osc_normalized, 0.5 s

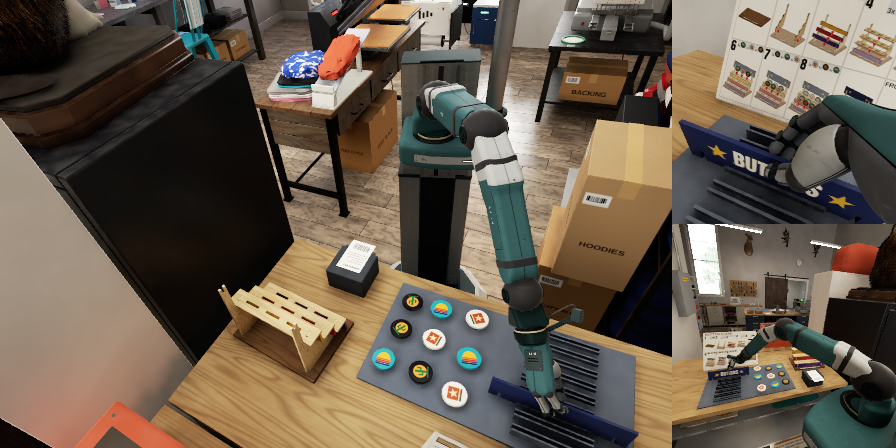R 772 301 959, 13 51 -85, 97 -26 0, 11, tips 15 34 125, 24 60 125, 7 60 125. Base. Camera 1194 41 1845, -69 -26 -68, -23 96 -13

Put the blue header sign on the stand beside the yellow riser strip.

[-0.001, 0.001, -0.007, 0.000, 0.000, 0.000, 1.00, 0.003, 0.057, -0.016, -0.003, -0.016, -0.003, 0.000, -0.016, -0.006, 0.000, 0.000, 0.000]
